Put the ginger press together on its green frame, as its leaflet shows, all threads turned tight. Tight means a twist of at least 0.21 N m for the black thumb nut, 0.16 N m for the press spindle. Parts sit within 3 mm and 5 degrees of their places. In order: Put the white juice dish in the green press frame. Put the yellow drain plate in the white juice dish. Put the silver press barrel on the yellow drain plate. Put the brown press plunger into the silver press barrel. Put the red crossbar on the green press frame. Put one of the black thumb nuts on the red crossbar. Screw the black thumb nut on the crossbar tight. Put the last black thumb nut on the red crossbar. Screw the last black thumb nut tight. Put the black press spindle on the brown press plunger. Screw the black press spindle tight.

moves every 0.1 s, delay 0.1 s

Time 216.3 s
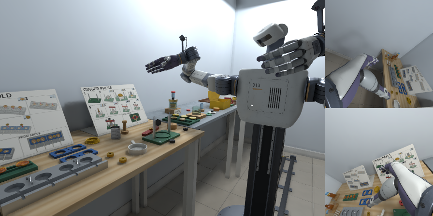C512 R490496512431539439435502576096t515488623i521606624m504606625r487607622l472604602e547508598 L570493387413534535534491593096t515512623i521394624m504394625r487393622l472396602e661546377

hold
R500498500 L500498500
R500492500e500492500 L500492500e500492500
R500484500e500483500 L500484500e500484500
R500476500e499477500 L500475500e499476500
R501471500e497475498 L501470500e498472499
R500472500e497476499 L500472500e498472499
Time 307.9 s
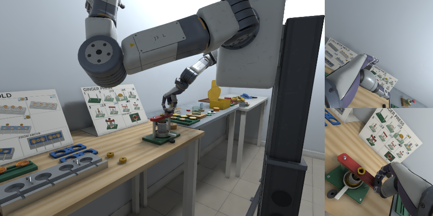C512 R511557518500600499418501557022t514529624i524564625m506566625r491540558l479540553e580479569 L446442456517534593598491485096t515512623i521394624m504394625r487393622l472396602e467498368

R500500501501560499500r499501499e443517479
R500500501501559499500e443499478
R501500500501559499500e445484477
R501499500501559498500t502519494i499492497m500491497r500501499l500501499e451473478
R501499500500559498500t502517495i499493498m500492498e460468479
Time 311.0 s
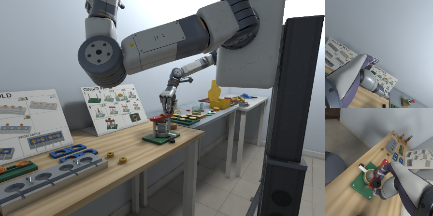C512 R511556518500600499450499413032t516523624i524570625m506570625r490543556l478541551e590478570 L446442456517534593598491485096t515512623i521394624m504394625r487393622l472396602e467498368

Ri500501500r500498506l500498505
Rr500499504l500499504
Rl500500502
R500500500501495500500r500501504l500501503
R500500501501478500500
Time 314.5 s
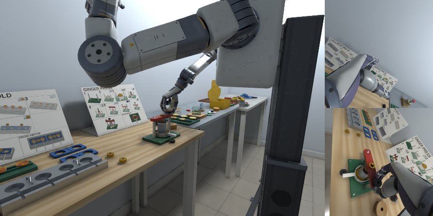C512 R512557518500600500403501477027t516527625i524567626m506570625r490540566l478539560e589468571 L446442456517534593598491485096t515512623i521394624m504394625r487393622l472396602e467497368

R499500501499500500500t500510497i499493498m500494498r500500498l501501498
Rt501518494i499489497m500490497r500500497
Rt501521493i498489497m500490497r500500497l501500497
Rt501521493r500500497l500500497
R499500500500508500500r500500497
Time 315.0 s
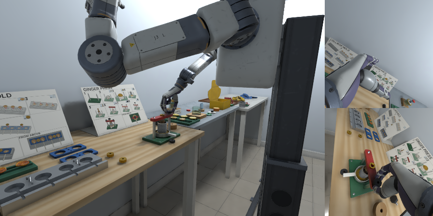C512 R512557518500600499403500476022t516529624i523565625m506567624r490540563l479539556e590467571 L446442456517534593598491485096t515512623i521394624m504394625r487393622l472396602e467497368

R500500500501527499500r500500497l500500498
R499500500501545499500r500500497l501501498e492531500
R499500501501556500500t501517495i499492498m499493498l501501498
R499500501500558501500t502516495m499494498r500501497l500501498
R499500501501560500500t502518494i499491497m500492497e444523489
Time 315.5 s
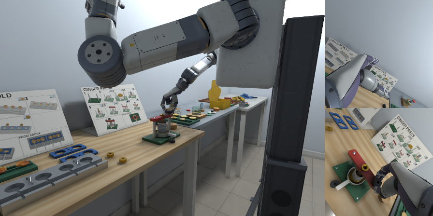C512 R511557518500600499409501542022t515529624i524565625m506567625r491540558l479541553e582479570 L446442455517534593598491485096t515512623i521394624m504394625r487393622l472396602e467498368

R500500502501560500500t502521493i499490497m500491497l500501498
R500500502501559499500r499501499l500501499e444520481
R501500501501559499500e445508479
R501500501501559499500t502518495i498491498m500493498r499501499e444491478
R501500501501559499500t502514496i498493498m500495498r500501499e449477479
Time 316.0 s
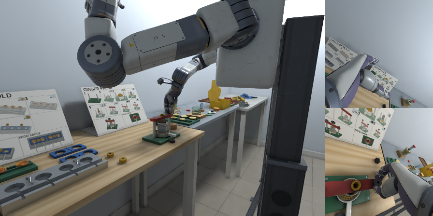C512 R511557518500600499485501599022t516529624i524565625m506567625r490542557l478542551e556485560 L446442456517534593598491485096t515512623i521394624m504394625r487393622l472396602e467497368

R501500501500559499500r500502499e457470480
R502500501500559499500e465468481
R502500500500560499500t501515496m500494498e479480488
R502500500500560499500t501518495i499491498m500493498e489489493
R502500500499559499500t501520493i498490497m500492497
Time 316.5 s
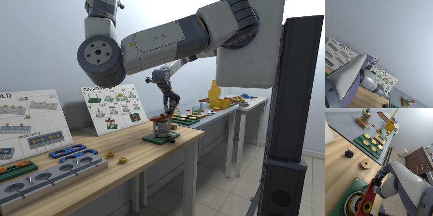C512 R511557518500600500574500567022t516529624i524565625m506567624r490543556l478542551e542474553 L446442455517534593598491485096t515512623i521394624m504394625r487393622l472396602e467498368

R502500500499558499500t501521493e509505506
R502500499500558500500t502521493
R502500499500558500500m499492497
R502500498500559500500
R501500498499559500500
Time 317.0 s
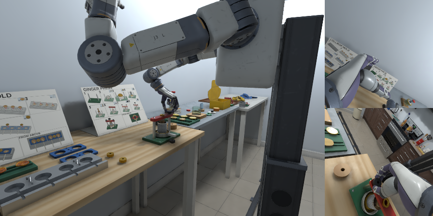C512 R511557519500600500597500476022t516529624i524565625m506566624r490543556l478542551e549477558 L446442456517534593598491485096t515512623i521394624m504394625r487393622l472396602e467497368

R501500498499559500500
R501500498499558500500
R501500498500558500500
R500500498500559500500
R500500498500559501500
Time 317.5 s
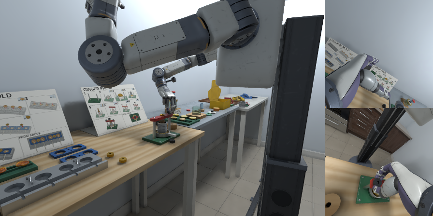C512 R511557519501600500544500410022t516529624i524565625m506566624r490543556l478542551e564480565 L446442456517534593598491485096t515512623i521394624m504394625r487393622l472396602e467497368

R500500498500559501500t500514496i499493498m500495498
R500500499501559501500t500503500i500498500m500499500
R499500499500552501500t500499500i500502500m500502500
R499499499499533501500t500497500i500504500m500504500
Rt501497500
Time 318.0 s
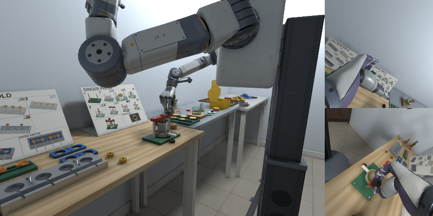C512 R512557518500600500455500411026t516526625i524566625m506568624r490543556l478542551e587478570 L446442455517534593598491485096t515512623i521394624m504394625r487393622l472396602e467497368

Rm500501500
Ri500501500m500499500
R500500499500499500500
R500500500501484500500
R500501500501463500500e472502498
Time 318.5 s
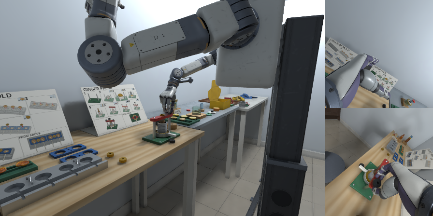C512 R511557518500600499451499413030t517524625i524569625m506569624r490543556l478542551e590477570 L446442456517534593598491485096t515512623i521394624m504394625r487393622l472396602e467497368

R499501500500448500500t500499499i500501500r500499502l500499501
R499500500499442500500t499499500m500501501r500497503
R499500500499440499500i500501500r500498507l500498505
R500499500500440500500l500499504
R500499500500441500500t499500500m501501500r500500503
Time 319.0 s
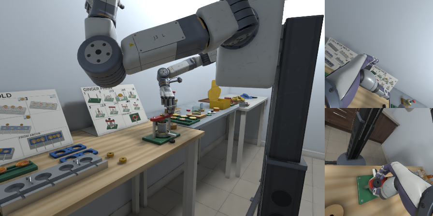C512 R511557518500600499535499406032t516523624i524570625m506570625r490541561l478540555e572480567 L446442456517534593598491485096t515512623i521394624m504394625r487393622l472396602e467497368

R500499500500441500500r500500502l501500502e453496482
R500500500501441500500r500500502
R500501500501440500500r500500502l500500502
R500500500501440500500r500500502l500500502
R500500501501441500500
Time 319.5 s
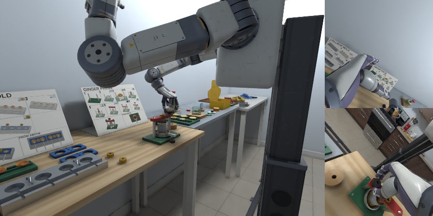C512 R511557518500600499597500477033t515523624i524570625m507571625r490541565l478540558e551479559 L446442456517534593598491485096t515512623i521394624m504394625r487393622l472396602e467497368

R500500501501441500500
R500500500501441500500e482487489
R500500500500441500500
R500500500500442500500
R500500500500442500500
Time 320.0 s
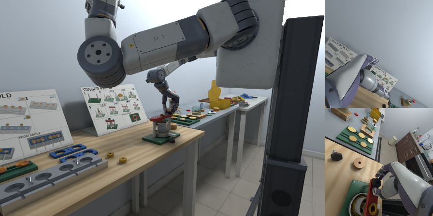C512 R511557518500600499573500568033t515523624i524570625m507571625r490541566l478540559e542474553 L446442456517534593598491485096t515512623i521394624m504394625r487393622l472396602e467498368

R500500500500441500500
R500500500500441500500e507480505
R500500500500442500500
R500499500500441500500e527489517
R500500499499442500500e546506527
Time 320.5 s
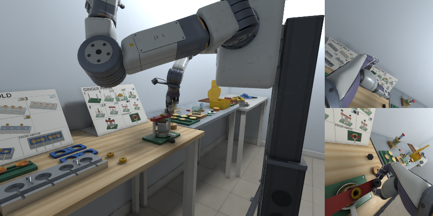C512 R511557518501600500484500599033t515523624i524570625m507571625r490541566l478540559e544466555 L446442456517534593598491485096t515512623i521394624m504394625r487393622l472396602e467497368

R501500499499442501500e565518533
R501500500499441501500e580524532 Le500500501
R501500501499441501500e588525525
R500499502500441501500t500502500i500498500m500498500e583517516
R500500503500443502500t500505500i500496500m500495500
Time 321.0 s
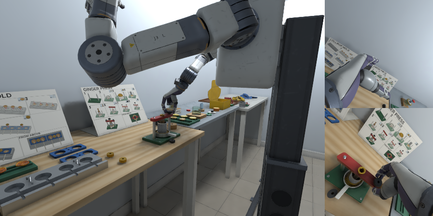C512 R512557517502600499409502542033t515523624i524570625m507571625r490541566l478540559e573472568 L446442456517534593598491485096t515512623i521394624m504394625r487393622l472396602e467498368

R499500502499445501500i500496500m499500500
R498500501498457501500t500505500i500501500m500501500
R498499501498477501500t500504500i500501500
R499499501499492501500t500503499i500498499m500498499
R499499501500499501500t500512497i499493499m500494498r500500498l501500499
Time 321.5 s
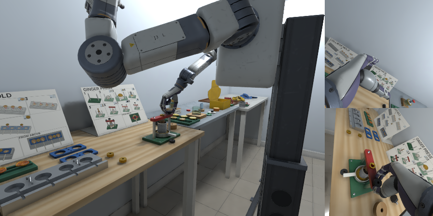C512 R512557518501600499403501476027t516528625i524568625m506570625r490541566l478540559e591468571 L446442456517534593598491485096t515512623i521394624m504394625r487393622l472396602e467498368

R499500501t501520494i499489498m499490497r500500497l501500497
Rt501522493i499490498m499490497r500500497
Rt501523492i499490497m500490497r500500497l500500498
R499500501500504500500r500500497l500500498
R499501501500520499500i498491497r500500497l500501498
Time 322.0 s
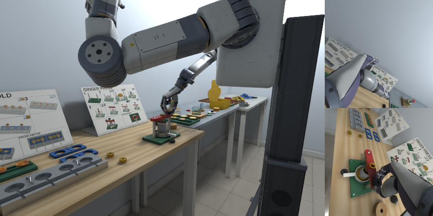C512 R512557518500600499403500477022t516529624i524564625m507567625r490541562l479540555e591469571 L446442456517534593598491485096t515512623i521394624m504394625r487393622l472396602e467497368

R499500501500539499500r500500497l501501498
R499500501501552500500e476524498
R499500502501557500500r500501497l500501498
R499500502501559500500
R499500502501560500500
